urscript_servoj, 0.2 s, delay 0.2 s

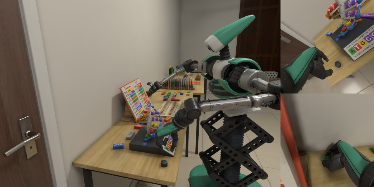R joints 101 71 -121 86 -135 22 -73, 619 -431 16, 36 39 -85, 73 -68 0, 6, tips 16 31 124, 16 61 125, 6 44 70, -10 40 62, -21 40 56. L joints 122 97 -118 97 105 -51 -28, 470 480 100, -1 -3 -100, -93 38 0, 18, tips 14 -24 125, 15 -70 126, 7 -44 75, -10 -40 66, -22 -39 60. Torso joints 210. Base. Camera 532 1167 519, 6 -97 -25, -100 -5 -4
servoj([1.7573, 1.2349, -2.1062, 1.5029, -2.3608, 0.3854, -1.2666]) # right
rq_move(238) # right
set_thumb([0.016, 0.031, 0.124]) # right
set_index([0.016, 0.061, 0.125]) # right
set_middle([0.006, 0.044, 0.070]) # right
set_ring([-0.010, 0.040, 0.062]) # right
set_little([-0.021, 0.040, 0.056]) # right
servoj([2.1254, 1.6868, -2.0647, 1.6884, 1.8287, -0.8925, -0.4874]) # left
rq_move(207) # left
set_thumb([0.014, -0.024, 0.125]) # left
set_index([0.015, -0.070, 0.126]) # left
set_middle([0.007, -0.044, 0.075]) # left
set_ring([-0.010, -0.040, 0.066]) # left
set_little([-0.022, -0.039, 0.060]) # left
set_torso([0.210])
set_base([0.000, 0.000, 0.0000])

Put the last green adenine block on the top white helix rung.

servoj([1.9826, 1.3671, -2.1420, 1.6500, -2.1233, 0.5175, -1.5591]) # right
rq_move(255) # right
set_thumb([0.016, 0.035, 0.123]) # right
set_index([0.016, 0.057, 0.124]) # right
set_middle([0.007, 0.044, 0.066]) # right
set_ring([-0.010, 0.041, 0.059]) # right
set_little([-0.021, 0.041, 0.053]) # right
servoj([2.0795, 1.6776, -2.1052, 1.6603, 1.8488, -0.8104, -0.5780]) # left
set_thumb([0.015, -0.024, 0.125]) # left
set_index([0.014, -0.070, 0.126]) # left
set_little([-0.021, -0.039, 0.059]) # left
set_torso([0.213])
set_base([0.000, 0.000, 0.0002])
